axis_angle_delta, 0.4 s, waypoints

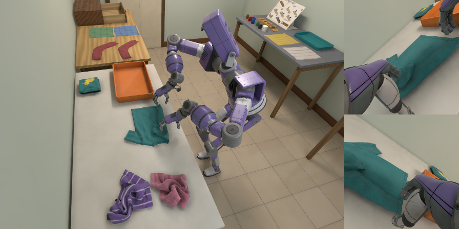R 485 -109 61, -1 0 -100, 99 -12 -1, 50, tips 15 14 124, 21 80 125, 5 79 125, -12 80 122. L 487 126 60, 0 0 -100, -97 25 0, 89, tips 15 5 124, 21 -99 126, 4 -98 125, -12 -99 122. Base. Camera 763 932 1034, -23 -66 -71, -96 28 5

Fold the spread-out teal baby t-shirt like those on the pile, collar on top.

right position: 5.8 -0.2 3.6; rotation: 0.00 0.01 1.00 4.3; gripper: 5.0; thumb: 0.0 0.0 0.0; middle: 0.0 0.0 0.0; ring: 0.0 0.0 0.0
left position: 8.7 -1.2 3.6; rotation: 0.01 0.09 1.00 2.8; thumb: 0.1 0.0 0.0; index: 0.0 0.1 0.0; middle: 0.0 0.1 0.0; ring: 0.0 0.1 0.0
base: 0.0 0.0 0.0
